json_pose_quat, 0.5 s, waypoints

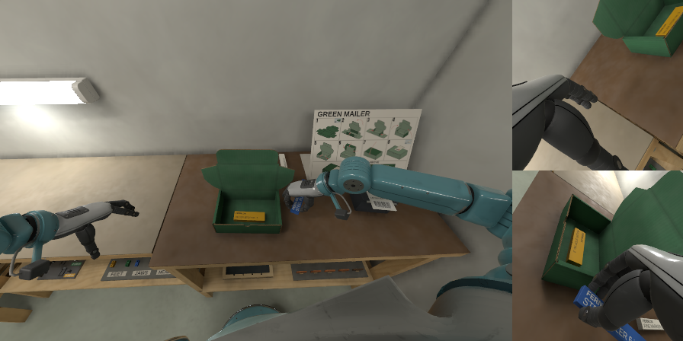R 383 -230 90, 0 0 -100, 67 74 0, 23, tips 15 25 124, 21 63 126, 4 64 125. L 414 281 147, 0 0 -100, -82 57 0, 96, tips 15 13 123, 21 -106 124, 4 -106 125. Base. Head -16 47. Camera 130 -22 586, 66 -19 -73, -27 -96 0
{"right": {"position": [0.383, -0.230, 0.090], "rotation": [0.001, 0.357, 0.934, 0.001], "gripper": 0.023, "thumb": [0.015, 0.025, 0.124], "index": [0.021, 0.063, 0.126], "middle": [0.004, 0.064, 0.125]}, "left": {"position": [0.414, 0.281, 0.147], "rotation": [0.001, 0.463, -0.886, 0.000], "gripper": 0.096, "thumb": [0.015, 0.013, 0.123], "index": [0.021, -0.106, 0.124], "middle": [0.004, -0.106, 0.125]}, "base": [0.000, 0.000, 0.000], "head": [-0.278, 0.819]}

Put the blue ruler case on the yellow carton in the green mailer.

{"right": {"position": [0.378, -0.111, 0.144], "rotation": [0.009, 0.589, 0.808, -0.014], "gripper": 0.008, "thumb": [0.016, 0.044, 0.119], "index": [0.020, 0.050, 0.122], "middle": [0.004, 0.057, 0.122]}, "left": {"middle": [0.004, -0.107, 0.125]}, "head": [-0.277, 0.819]}
